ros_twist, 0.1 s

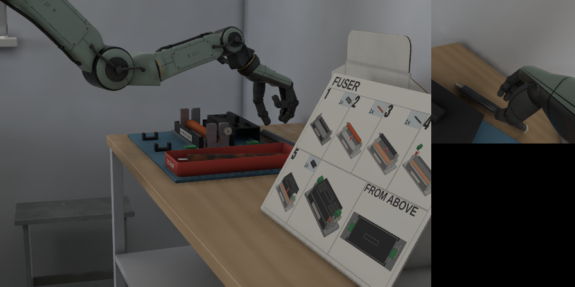R 844 108 81, 13 -1 -99, 99 -9 13, 29, tips 20 32 148, 31 80 150, 9 80 150, -13 48 80. Base. Camera -44 -1432 411, 41 89 -22, 91 -42 1

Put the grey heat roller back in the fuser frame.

twist: {linear: {x: 0.040, y: -0.030, z: -0.083}, angular: {x: -0.02, y: 0.09, z: 0.01}}
gripper: {position: 0.029}
thumb: {thumb_x: 0.000, thumb_y: 0.000, thumb_z: 0.000}
index: {index_x: 0.000, index_y: 0.000, index_z: 0.000}
middle: {middle_x: 0.000, middle_y: 0.000, middle_z: 0.000}
ring: {ring_x: 0.000, ring_y: 0.000, ring_z: 0.000}
cmd_vel: {linear: {x: 0.000, y: 0.000}, angular: {z: 0.00}}
